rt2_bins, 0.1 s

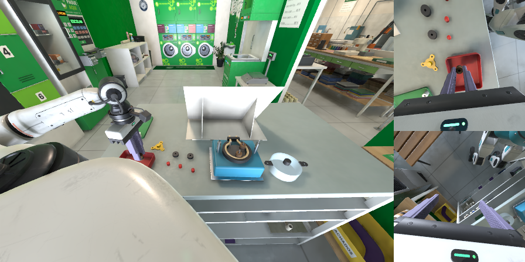R 397 -333 1138, 0 0 -100, 0 100 0, 128. L 190 470 929, 0 0 -100, -79 -62 0, 21. Base. Head 48 39. Camera 127 64 1324, 52 58 -63, 74 -67 0

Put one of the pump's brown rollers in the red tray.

0 128 128 128 128 128 128 0 128 129 125 128 128 128 234 128 128 128 128 128
